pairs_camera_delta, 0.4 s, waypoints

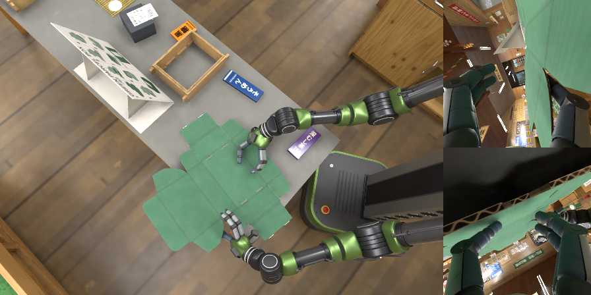R 99 68 1171, -37 89 27, 72 46 -52, 55, tips 0 -35 145, 12 38 146, -12 38 146. L -1 257 1073, -61 -77 20, -37 49 79, 75, tips 0 49 146, 12 -44 147, -12 -44 147. Base. Camera 1167, 5 -28 -96

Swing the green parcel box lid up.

R: position x=+3 y=+6 z=+10 rotation rx=-0.3 ry=+1.5 rz=-0.8 grip=+18 thumb thumb_x=+0 thumb_y=-17 thumb_z=+2 index index_x=+0 index_y=+0 index_z=+0 middle middle_x=+0 middle_y=+0 middle_z=+0 | L: position x=+44 y=-28 z=-3 rotation rx=-16.5 ry=-13.7 rz=+17.4 grip=+2 thumb thumb_x=+0 thumb_y=+1 thumb_z=+0 index index_x=+0 index_y=-2 index_z=+0 middle middle_x=+0 middle_y=-2 middle_z=+0 | base forward=+0 left=+0 turn_left=+0.0
